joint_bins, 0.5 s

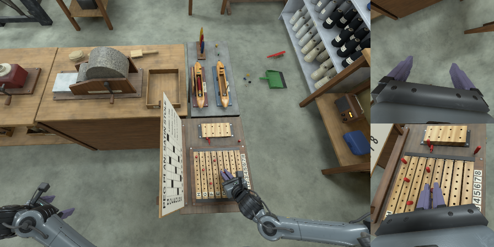R joints -13 53 -71 116 47 -34 -147, 254 -210 60, 67 11 -74, 17 -99 0, 10. L joints -5 -5 46 110 30 -103 66, 267 504 124, 10 -5 -99, -63 -78 -3, 94. Torso joints 592. Base. Head -12 68. Camera 216 -12 888, 37 -8 -93, -21 -98 0

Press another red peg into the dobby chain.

128 127 128 126 127 129 129 0 128 128 128 128 128 128 128 255 128 128 128 128 128 128
